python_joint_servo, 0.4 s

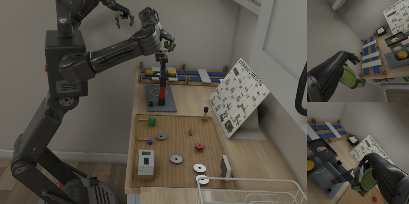R joints 115 16 -89 94 77 -87 75, 505 9 1188, 2 -2 -100, 100 5 2, 19, tips 17 23 107, 17 69 108, 6 45 63, -10 43 56, -22 42 51. L joints 109 86 -60 123 87 -95 39, 372 379 1247, 17 2 -99, -98 -8 -17, 60, tips 15 -10 124, 24 -84 126, 6 -85 126, -10 -40 66, -21 -39 59. Torso joints 452. Base. Camera 5 -1378 1667, 28 84 -46, 96 -28 5
right.servo_j([2.010, 0.288, -1.556, 1.638, 1.348, -1.525, 1.302])
right.gripper.move(0.019)
right.move_thumb(0.017, 0.023, 0.107)
right.move_index(0.017, 0.069, 0.108)
right.move_middle(0.006, 0.045, 0.063)
right.move_ring(-0.010, 0.043, 0.056)
right.move_little(-0.022, 0.042, 0.051)
left.servo_j([1.901, 1.505, -1.048, 2.140, 1.512, -1.654, 0.674])
left.gripper.move(0.060)
left.move_thumb(0.015, -0.010, 0.124)
left.move_index(0.024, -0.084, 0.126)
left.move_middle(0.006, -0.085, 0.126)
left.move_ring(-0.010, -0.040, 0.066)
left.move_little(-0.021, -0.039, 0.059)
torso.move(0.452)
base.move(0.000, 0.000, 0.000)

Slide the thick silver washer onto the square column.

right.servo_j([1.993, 0.289, -1.566, 1.649, 1.334, -1.518, 1.312])
right.gripper.move(0.003)
right.move_thumb(0.017, 0.028, 0.105)
right.move_index(0.018, 0.061, 0.105)
right.move_ring(-0.011, 0.043, 0.056)
right.move_little(-0.021, 0.042, 0.051)
left.gripper.move(0.059)
left.move_index(0.024, -0.085, 0.126)
